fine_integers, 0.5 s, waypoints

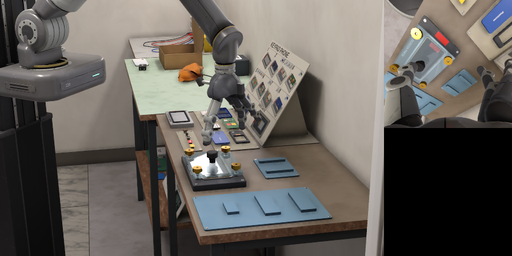R 518 244 907, 0 0 -100, 18 98 0, 145, tips 0 -86 177, 30 124 157, 0 83 179, -30 124 157. Camera 1349 -1352 1523, -48 81 -32, 86 50 -2
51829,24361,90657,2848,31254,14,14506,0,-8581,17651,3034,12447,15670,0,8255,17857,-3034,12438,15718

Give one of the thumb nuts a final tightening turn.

51832,24384,90552,-10446,29597,31,11050,0,-7112,17623,3034,12415,15673,0,6004,17802,-3034,12468,15691
